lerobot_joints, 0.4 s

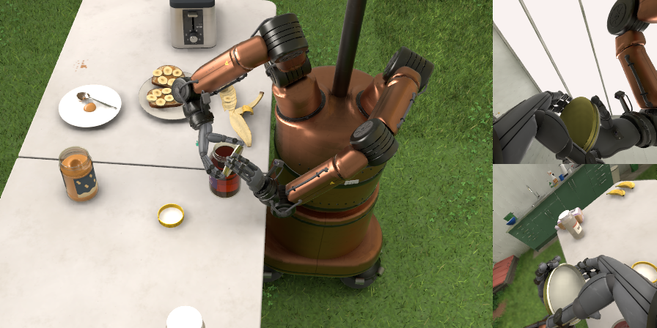R joints -26 43 -97 130 -87 -94 139, 386 -307 238, 37 90 -25, 75 -45 -48, 81, tips 12 -11 103, 17 85 105, 3 85 105, -10 83 103. L joints -19 90 23 79 -65 -96 46, 380 -307 239, -30 -88 38, -60 -14 -79, 81, tips 13 20 97, 18 -97 99, 4 -86 105, -10 -90 102. Torso joints 22. Camera 1420 -239 1399, -66 -2 -75, -6 100 3
{"right_j1.pos": -25.9, "right_j2.pos": 42.9, "right_j3.pos": -96.8, "right_j4.pos": 129.7, "right_j5.pos": -87.1, "right_j6.pos": -93.8, "right_j7.pos": 139.1, "right_grip.pos": 100, "right_thumb_x.pos": 11.5, "right_thumb_y.pos": -10.9, "right_thumb_z.pos": 102.7, "right_index_x.pos": 17.3, "right_index_y.pos": 84.9, "right_index_z.pos": 104.7, "right_middle_x.pos": 2.9, "right_middle_y.pos": 85.2, "right_middle_z.pos": 105.1, "right_ring_x.pos": -10.3, "right_ring_y.pos": 83.3, "right_ring_z.pos": 102.6, "left_j1.pos": -18.9, "left_j2.pos": 89.9, "left_j3.pos": 22.6, "left_j4.pos": 79.1, "left_j5.pos": -65.1, "left_j6.pos": -96.4, "left_j7.pos": 45.6, "left_grip.pos": 100, "left_thumb_x.pos": 12.7, "left_thumb_y.pos": 20.0, "left_thumb_z.pos": 97.3, "left_index_x.pos": 17.7, "left_index_y.pos": -97.2, "left_index_z.pos": 98.8, "left_middle_x.pos": 3.5, "left_middle_y.pos": -86.4, "left_middle_z.pos": 105.3, "left_ring_x.pos": -10.2, "left_ring_y.pos": -89.5, "left_ring_z.pos": 102.3, "t1.pos": 21.9}

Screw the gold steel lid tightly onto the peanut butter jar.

{"right_j1.pos": -25.9, "right_j2.pos": 42.9, "right_j3.pos": -96.9, "right_j4.pos": 129.6, "right_j5.pos": -87.1, "right_j6.pos": -93.8, "right_j7.pos": 139.1, "right_grip.pos": 85, "right_thumb_x.pos": 12.5, "right_thumb_y.pos": -2.0, "right_thumb_z.pos": 104.7, "right_index_x.pos": 17.3, "right_index_y.pos": 78.9, "right_index_z.pos": 105.7, "right_middle_x.pos": 3.4, "right_middle_y.pos": 79.5, "right_middle_z.pos": 105.9, "right_ring_x.pos": -9.9, "right_ring_y.pos": 81.4, "right_ring_z.pos": 103.2, "left_j1.pos": -18.8, "left_j2.pos": 89.7, "left_j3.pos": 22.1, "left_j4.pos": 78.5, "left_j5.pos": -66.1, "left_j6.pos": -96.3, "left_j7.pos": 47.0, "left_grip.pos": 100, "left_thumb_x.pos": 12.7, "left_thumb_y.pos": 22.0, "left_thumb_z.pos": 96.3, "left_index_x.pos": 17.7, "left_index_y.pos": -101.2, "left_index_z.pos": 96.8, "left_middle_x.pos": 3.5, "left_middle_y.pos": -102.2, "left_middle_z.pos": 97.7, "left_ring_x.pos": -10.2, "left_ring_y.pos": -101.5, "left_ring_z.pos": 95.3, "t1.pos": 21.9}
